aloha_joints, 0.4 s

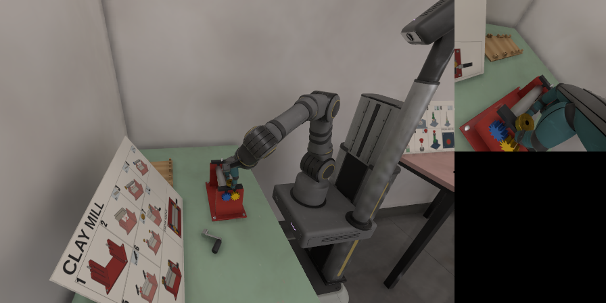R joints -18 11 15 91 -37 92 117, 435 103 137, 4 1 -100, 17 -98 0, 12, tips 11 23 104, 13 58 105, 5 38 53. Torso joints 386. Base. Camera 567 614 536, -19 -85 -48, -98 19 5
[-0.306, 0.196, 0.269, 1.595, -0.651, 1.607, 2.043, 0.15, 0.011, 0.023, 0.104, 0.013, 0.058, 0.105, 0.005, 0.038, 0.053, 0.386, 0.000, 0.000, 0.000]

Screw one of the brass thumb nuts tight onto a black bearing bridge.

[-0.306, 0.196, 0.269, 1.595, -0.650, 1.607, 2.043, 0.29, 0.012, 0.012, 0.104, 0.013, 0.068, 0.105, 0.005, 0.037, 0.057, 0.386, 0.000, 0.000, 0.000]
